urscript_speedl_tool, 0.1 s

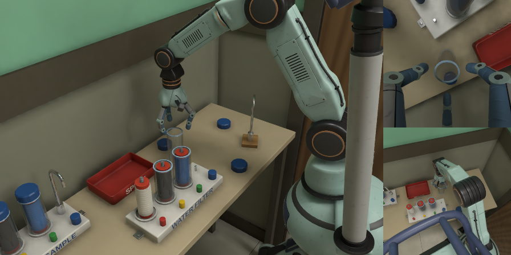R -74 648 1027, 0 100 0, -99 0 17, 80, tips 0 -48 147, 41 24 147, -42 24 146. Base. Camera 1619, -1 54 84, 100 2 0

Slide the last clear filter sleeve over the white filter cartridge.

speedl(in_tool([0.000, 0.000, 0.109, 0.00, 0.00, 0.00]), a=5)
rq_move(130)
set_thumb([0.000, 0.000, 0.000])
set_index([0.000, 0.000, 0.000])
set_middle([0.000, 0.000, 0.000])
set_base([0.000, 0.000, 0.00])
